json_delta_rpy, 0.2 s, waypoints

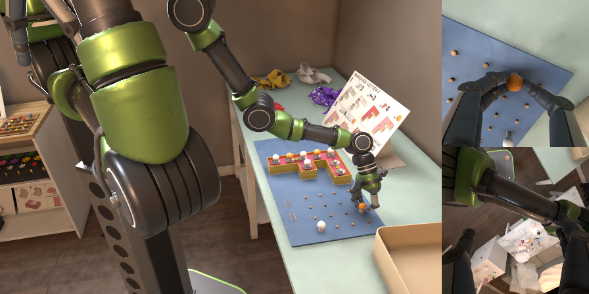R 234 -343 1600, 0 0 -100, 100 0 0, 126, tips 0 -75 146, 12 74 147, -12 74 147. L 590 357 842, -2 1 -100, 78 -62 -2, 16, tips 0 17 145, 12 -16 146, -12 -16 146. Base. Camera 624 -626 1736, -42 71 -56, 89 45 -9

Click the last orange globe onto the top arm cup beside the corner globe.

{"right": {"position": {"x": 0.0, "y": 0.1, "z": 0.0}}, "left": {"position": {"x": 0.3, "y": 0.0, "z": 0.1}, "grip": 0.00, "thumb": {"thumb_x": 0.0, "thumb_y": -28.2, "thumb_z": -15.5}, "index": {"index_x": 0.0, "index_y": 22.6, "index_z": -10.6}, "middle": {"middle_x": 0.0, "middle_y": 22.7, "middle_z": -10.5}}}
